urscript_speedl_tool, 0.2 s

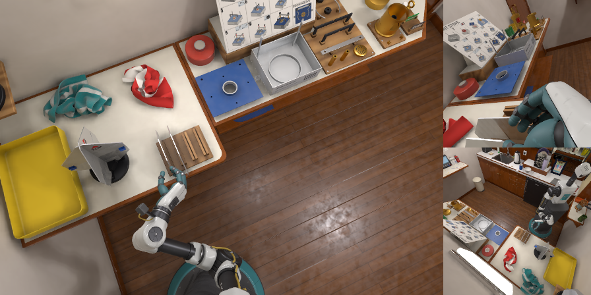R -180 971 193, -34 47 81, 92 -2 40, 18, tips 15 30 124, 21 64 125, 4 63 125, -13 63 121, -27 66 109. Base. Camera 1133, 0 96 28, 100 0 0

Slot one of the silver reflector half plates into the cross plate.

speedl(in_tool([-0.085, 0.172, 0.034, -0.02, 0.04, -0.02]), a=5)
rq_move(207)
set_thumb([0.000, 0.000, 0.000])
set_index([0.000, 0.000, 0.000])
set_middle([0.000, 0.000, 0.000])
set_ring([0.000, 0.000, 0.000])
set_little([0.000, 0.000, 0.000])
set_base([0.000, 0.000, 0.00])
